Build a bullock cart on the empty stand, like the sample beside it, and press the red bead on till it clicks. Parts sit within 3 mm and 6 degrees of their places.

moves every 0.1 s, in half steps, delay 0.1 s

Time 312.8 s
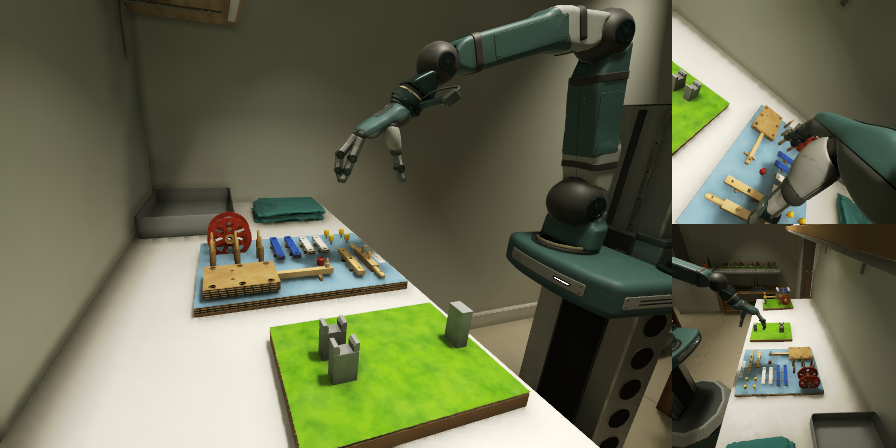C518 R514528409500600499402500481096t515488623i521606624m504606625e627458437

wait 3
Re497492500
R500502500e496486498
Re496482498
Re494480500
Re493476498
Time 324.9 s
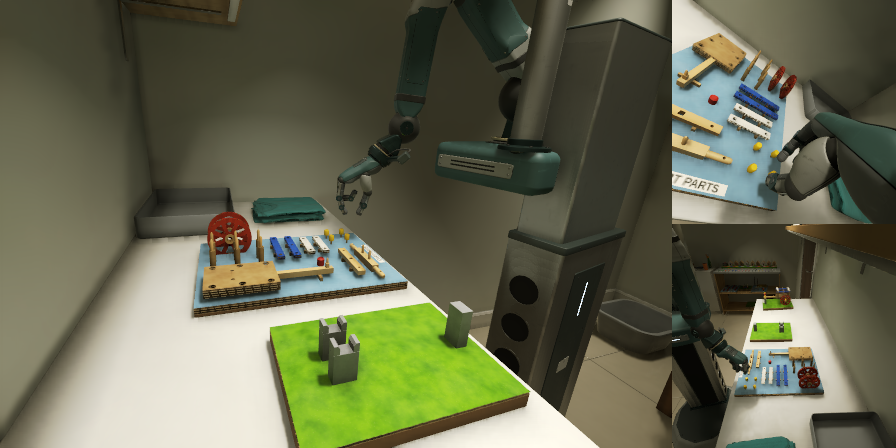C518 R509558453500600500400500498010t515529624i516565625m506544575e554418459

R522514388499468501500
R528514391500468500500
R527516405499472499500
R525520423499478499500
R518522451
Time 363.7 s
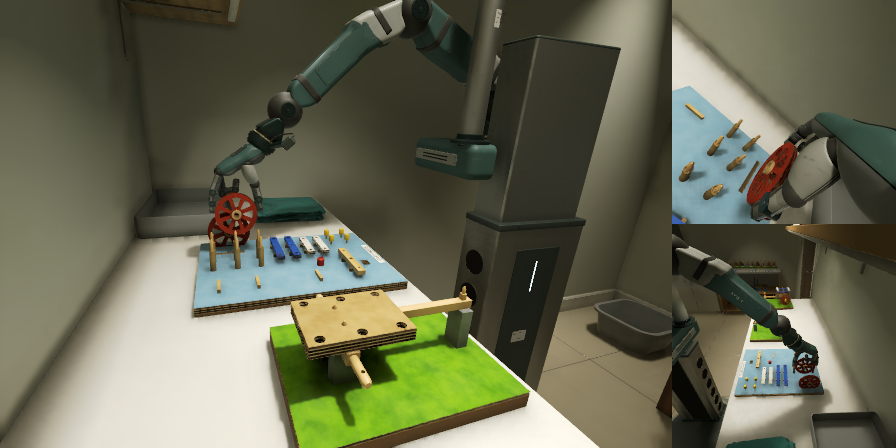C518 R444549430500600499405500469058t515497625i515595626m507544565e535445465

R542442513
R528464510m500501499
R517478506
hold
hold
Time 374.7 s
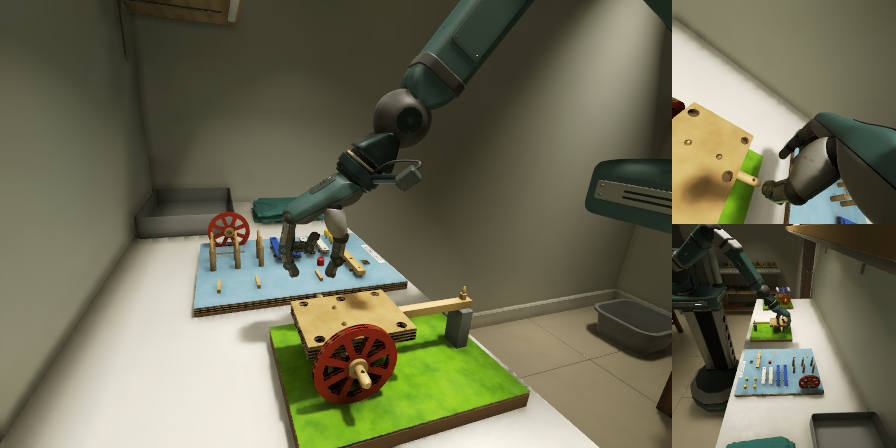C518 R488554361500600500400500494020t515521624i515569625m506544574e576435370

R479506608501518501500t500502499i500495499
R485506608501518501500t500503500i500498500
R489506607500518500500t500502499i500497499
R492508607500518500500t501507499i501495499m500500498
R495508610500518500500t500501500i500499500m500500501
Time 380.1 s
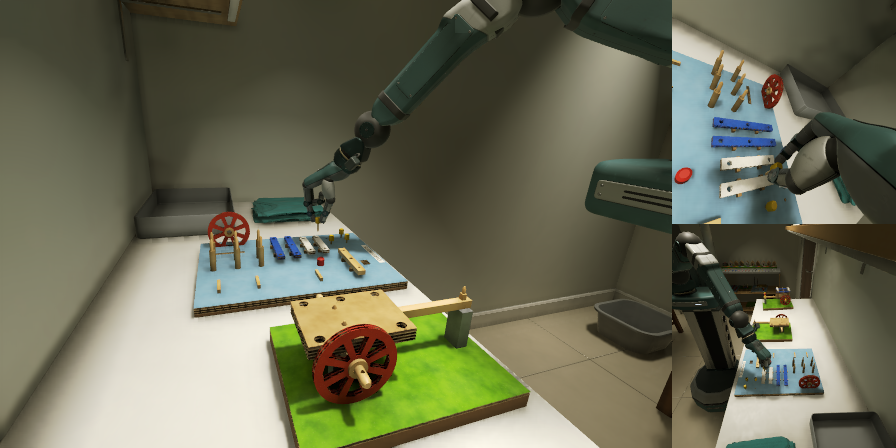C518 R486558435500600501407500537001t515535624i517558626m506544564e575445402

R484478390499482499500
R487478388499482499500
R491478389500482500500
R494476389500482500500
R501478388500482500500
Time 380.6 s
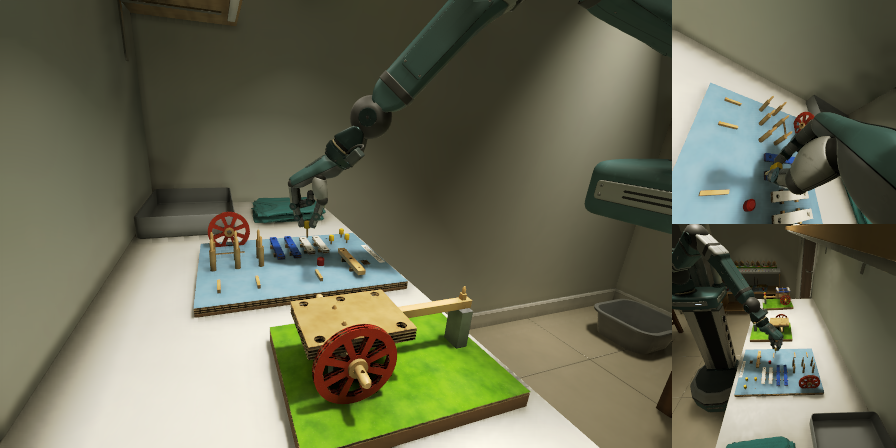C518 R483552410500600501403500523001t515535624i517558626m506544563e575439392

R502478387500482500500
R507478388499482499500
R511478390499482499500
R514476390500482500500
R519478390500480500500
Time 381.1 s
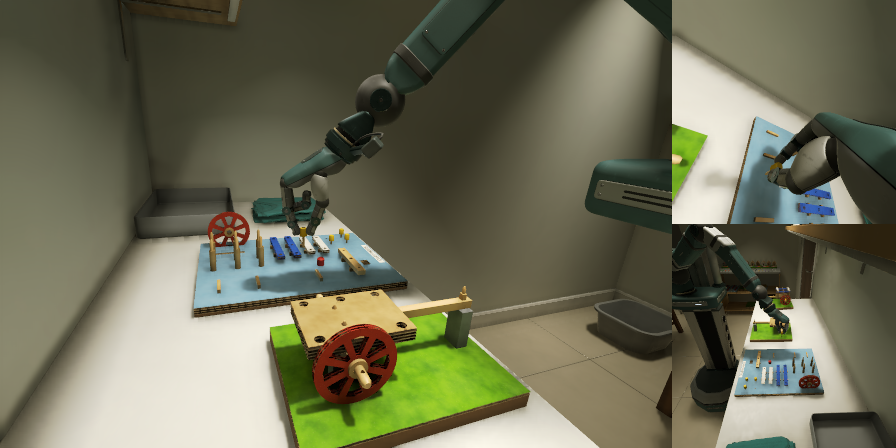C518 R484546382500600500400500506001t515535624i517558626m506544563e577433379

R522476391500480500500
R528478391499482499500
R531480391499482499500
R535482393500480500500
R539486394500480500500
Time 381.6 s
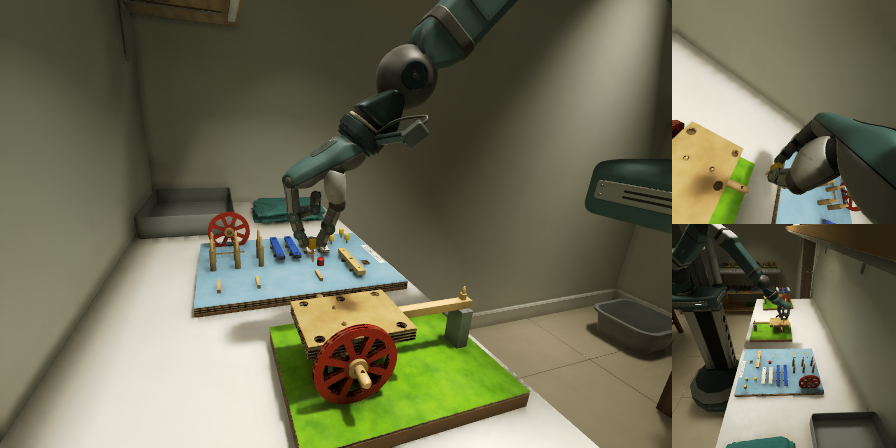C518 R490541354500600500401500489001t515535624i517558626m506544563e582428368

R543492396500480500500
R547504397500480500500
R550518400500480500500
R543532417499484499500t502509498m500501499
R531546442499490499500
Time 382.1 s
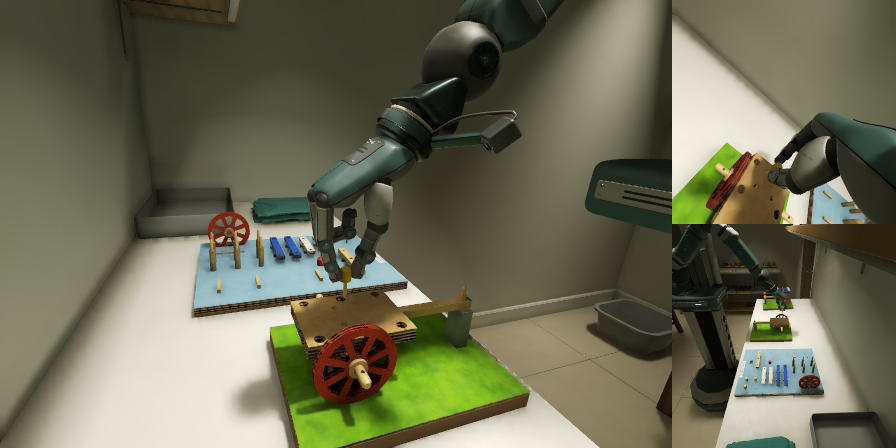C518 R501541328500600501404500470001t515535624i517558626m506544563e587425358

R519548467499494501500
R509540483
R505526493
R501514499
hold
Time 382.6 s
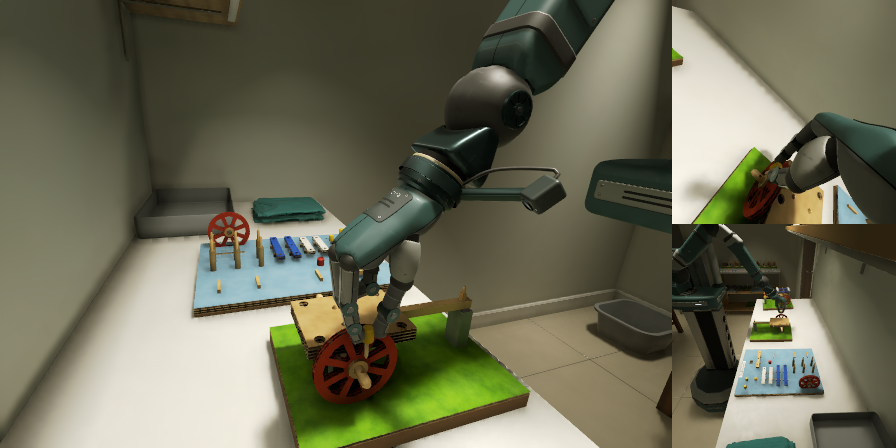C518 R506551320500600500406500465002t516535625i517558626m506545562e584430353

R500502500
hold
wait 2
R499502499501500499500
R497506500
R497510500
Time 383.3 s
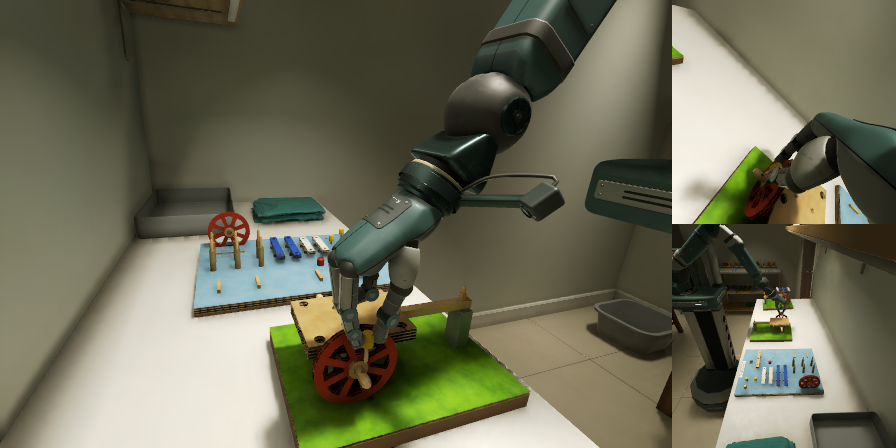C518 R506552320500600500406500465002t516535625i517558626m506545562e583431352

R499512501
R500512500
R500514500
hold
hold
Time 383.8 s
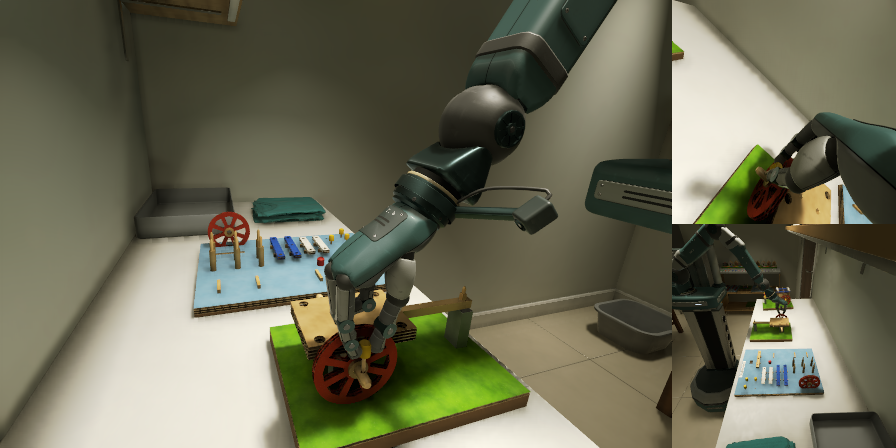C518 R505555320500600500406501465002t516535625i517558626m506545562e581433352

hold
hold
hold
R503508500
R503516500500502500500
R501518501
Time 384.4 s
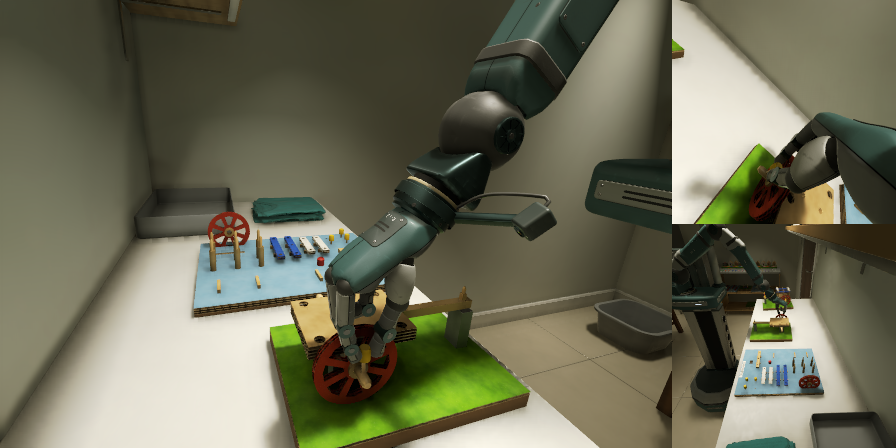C518 R505556320500600500406500465002t516535625i517558626m506545562e581433352

R501516501
R501512501500500500500
R501506499
hold
R500500500
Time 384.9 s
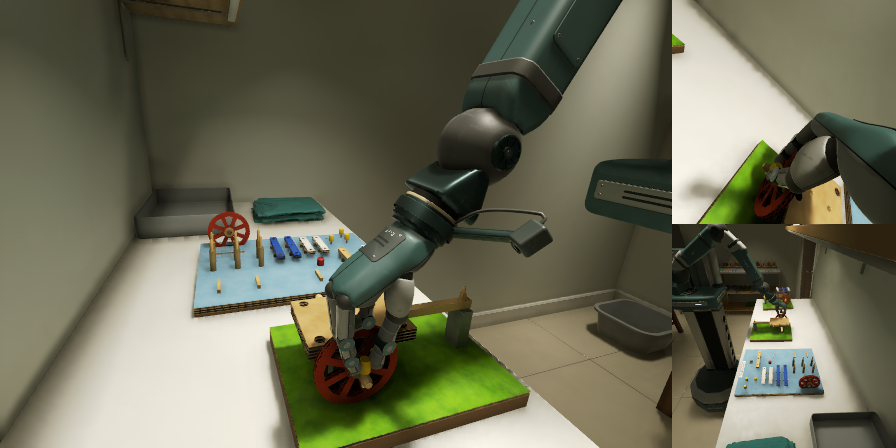C518 R506560320501600500406501466002t516535625i517558626m506545562e580435351

hold
hold
Rt501507498i500493498
Rt500502499i500497499
Rt500499500i500501500
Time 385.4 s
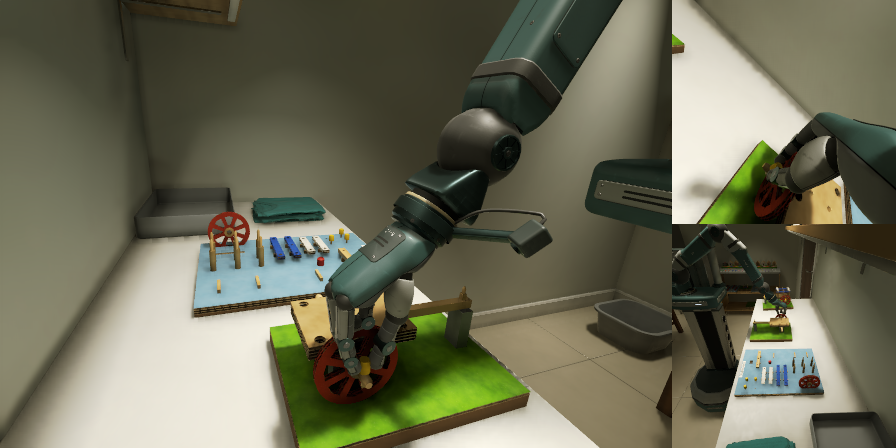C518 R505560320501600500406501466002t516534625i516558626m506545562e580435351

Rt500497500i500503500
Rt500495500i500505500
Rt500494499i499506499m500499505
Rt500497499i499504499m500499504
Rt499500500i499501500m500499508
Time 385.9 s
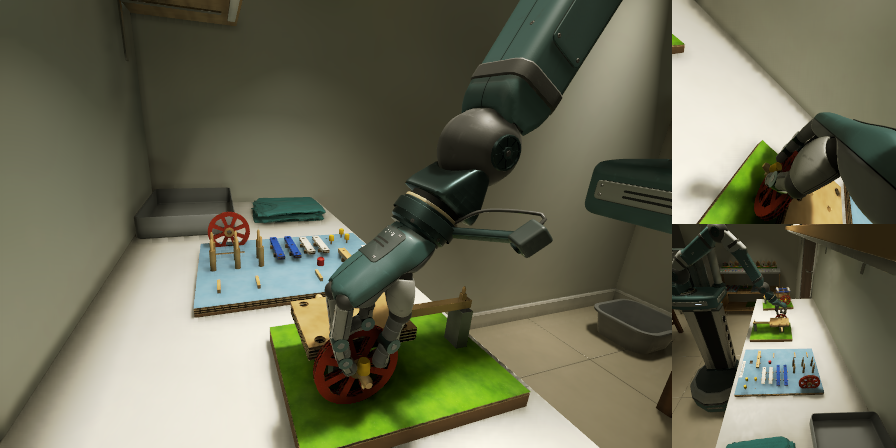C518 R505560320501600500406501466011t516528624i516564625m506544566e580435351

Rm500500505
R500492500t500501500i500499500m500501504
R500482500m500500503
R497466503m500500503
R491454505500502500500
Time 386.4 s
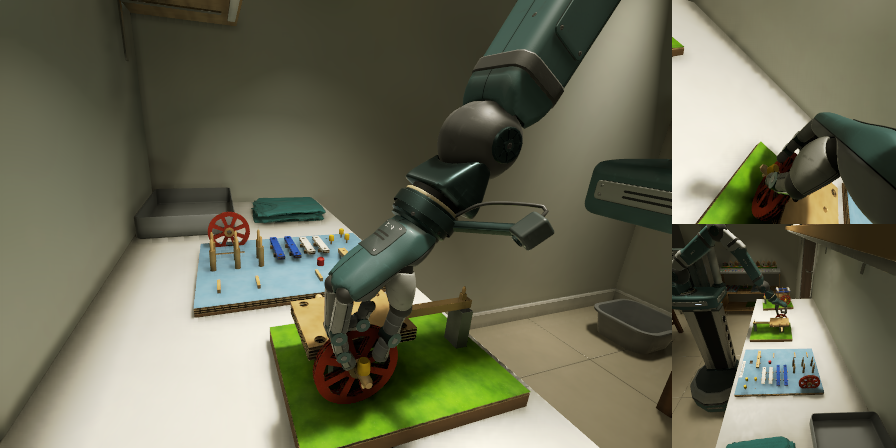C518 R505557320501600500406500466009t515530624i515564626m506544572e580434351

R471450513500504500500m500500502
R448454523500506500500
R432470532500510500500
R430486536500510500500
R439498534500508500500
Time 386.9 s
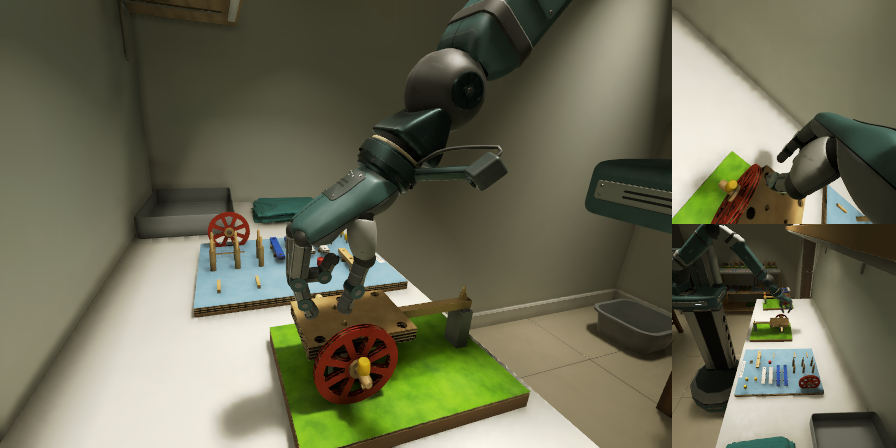C518 R494547325501600500404501471009t515530624i515564626m507544574e581432355

R451500529500506503500
R466500523500506503500
R477498516
R488498508500502500500
R496500504
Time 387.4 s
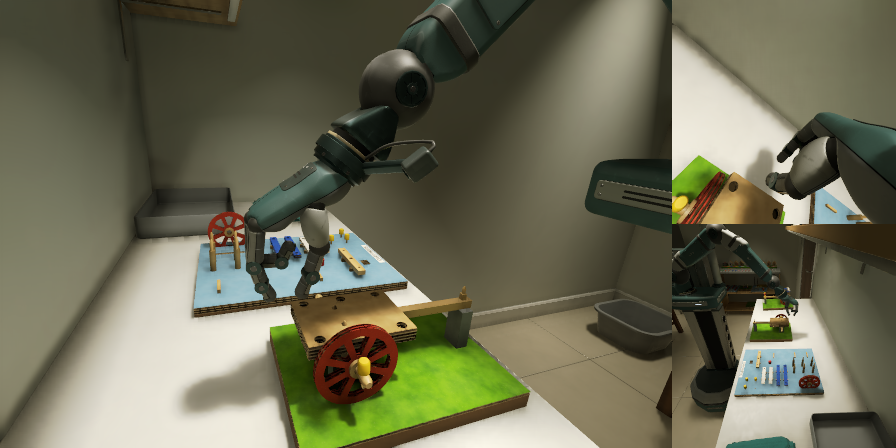C518 R484547331500600500403500476009t515530624i515564626m507544574e576437358

hold
hold
Rt500494500i500506500
Rt500482500i500518500
Rt500471500i500528500
Rt500465499i500534498
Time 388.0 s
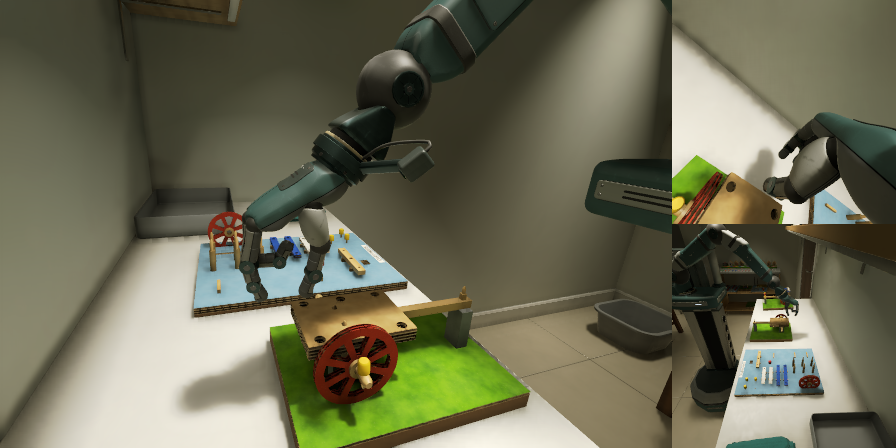C518 R483547331500600500403500476034t515513625i515581626m506544575e576437358

Rt500474498i500524498
hold
Ri500503499
hold
hold
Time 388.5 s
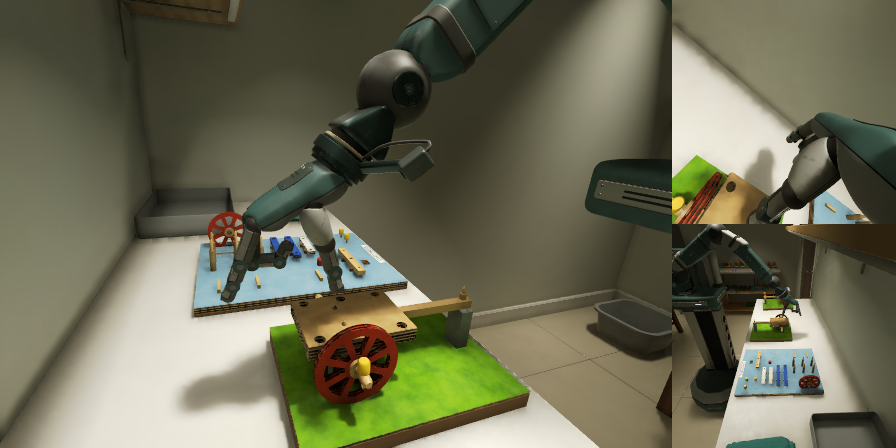C518 R483547331500600500403500476071t515488623i515604624m506544575e576437358

hold
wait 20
B504500501
B511500501
B519500502
B527500503
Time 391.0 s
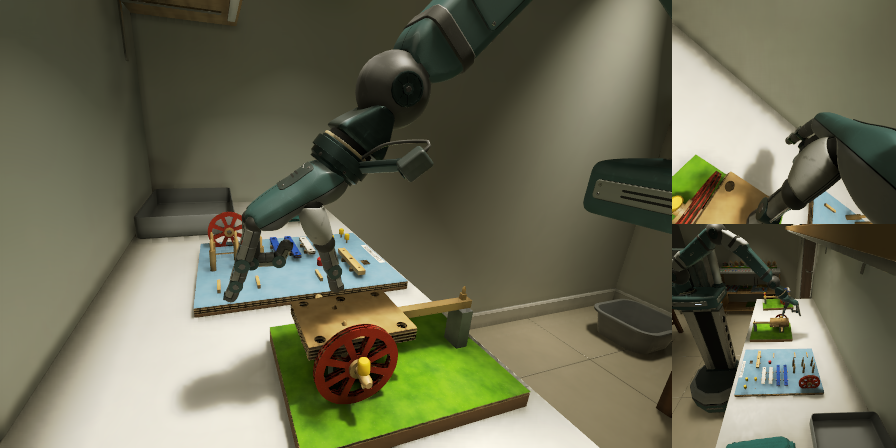C518 R483547332500600500403500476070t515488623i515602625m506544575e575437360

B536500504
B543500505
B550500505
B556500506
B561500507
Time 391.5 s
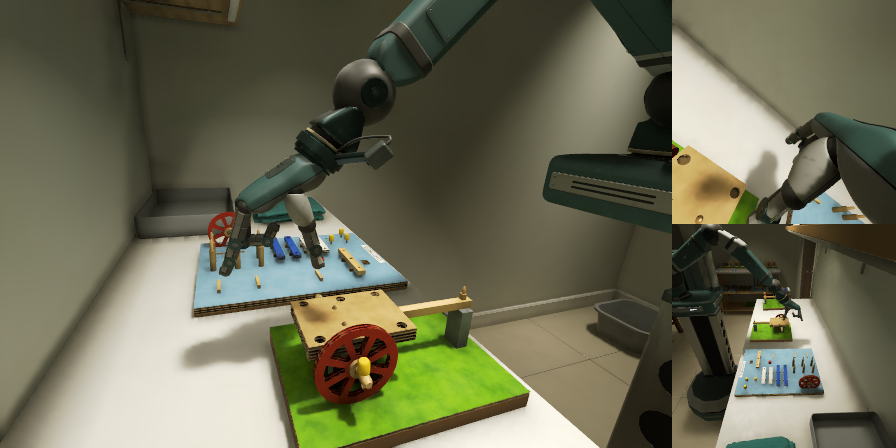C518 R475547351500600500403500475070t515488623i515602625m506544575e566437382

B565501508
B568501508
B571501507
B573500506
B574500507
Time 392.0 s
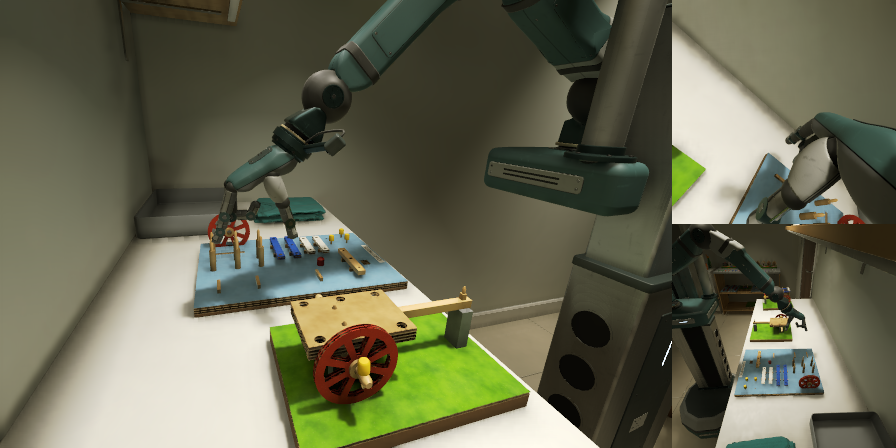C518 R463547379500600500404500472071t515488623i515602625m506544575e553437414

B573500507
B571501508
B568501508
B565501507
B561500505
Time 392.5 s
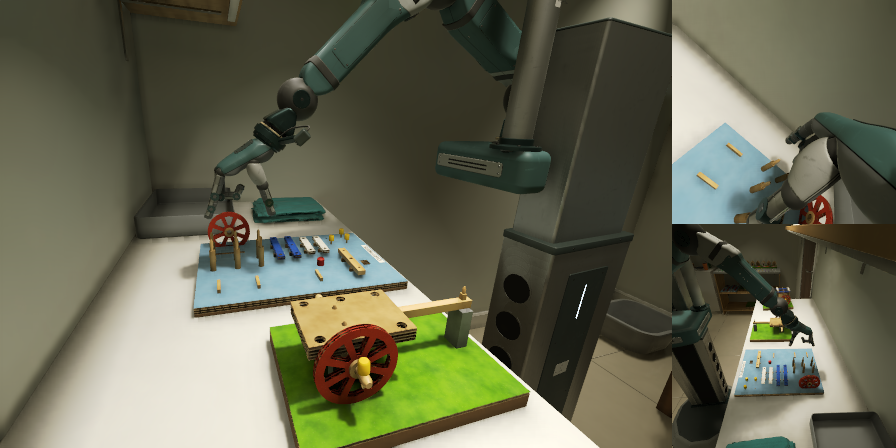C518 R450547406500600500405500469071t515488623i515603625m506544575e541437440

B556500505
B549500505
B542500505
B535500504
B528500503
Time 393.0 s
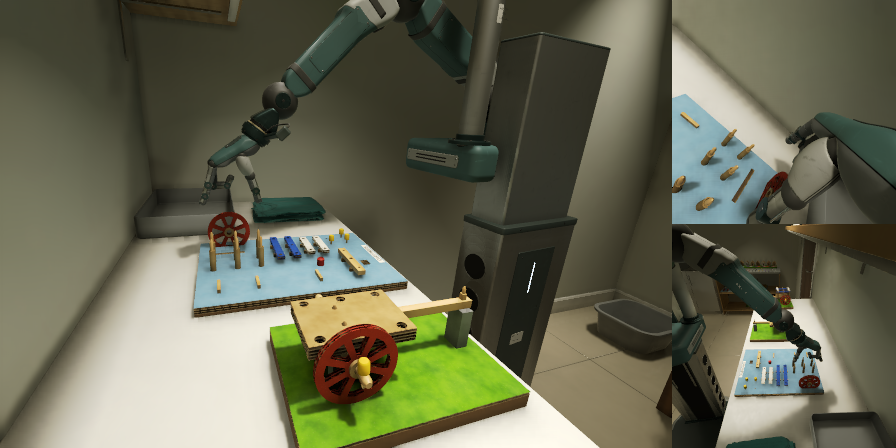C518 R438547430500600500405500468071t515488623i515603625m506544575e528437467

B519500502
B511500501
hold
hold
hold
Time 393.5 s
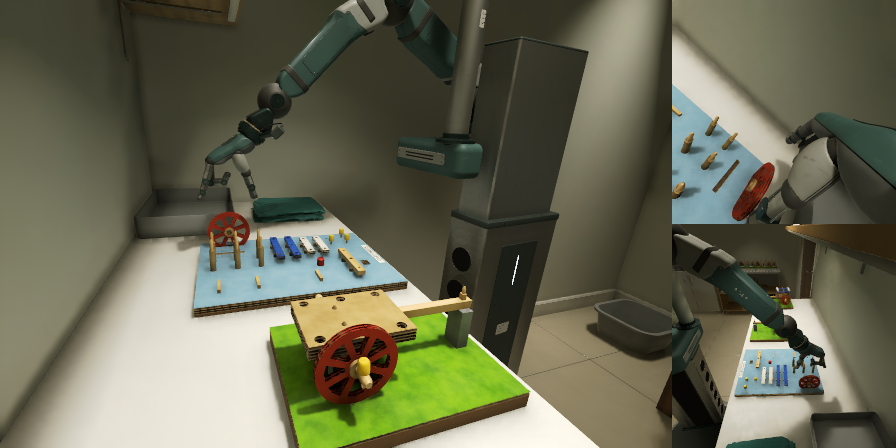C518 R436547436500600500406500467071t515488623i515603625m506544575e525437472

hold
hold
hold
hold
hold
R500498506
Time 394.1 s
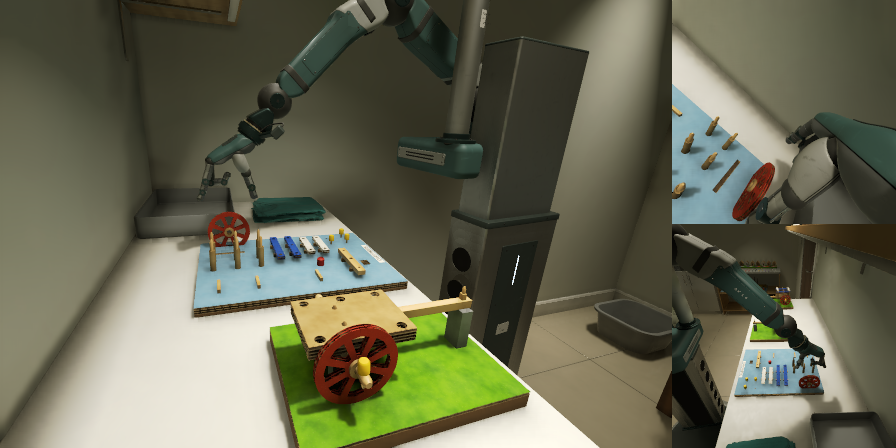C518 R436547436500600500406500467071t515488623i515603625m506544575e525437471

R498498510
R498504515500502500500
R496510517
R498514513
R498512504500500500500
